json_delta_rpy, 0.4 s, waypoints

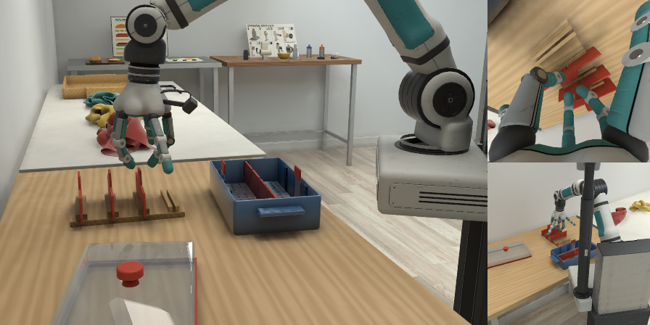R 612 201 984, 8 4 -100, 88 47 9, 27, tips 0 -22 146, 113 -36 129, 13 17 147, -13 17 147, -113 -37 129. Base. Camera 196 1197 1262, 20 -94 -26, -98 -21 0

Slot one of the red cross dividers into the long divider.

{"arm": {"position": {"x": 2.0, "y": 0.4, "z": -22.0}, "rotation": {"roll": 0.0, "pitch": 0.1, "yaw": 0.0}, "grip": 0.07, "thumb": {"thumb_x": 0.0, "thumb_y": 8.7, "thumb_z": 0.1}, "index": {"index_x": -0.3, "index_y": 0.2, "index_z": 0.3}, "middle": {"middle_x": -4.9, "middle_y": -6.7, "middle_z": 0.2}, "ring": {"ring_x": 4.9, "ring_y": -6.7, "ring_z": 0.2}, "little": {"little_x": 0.0, "little_y": 0.1, "little_z": 0.1}}, "base": {"forward": 0.6, "left": -0.2, "turn_left": 0.0}}
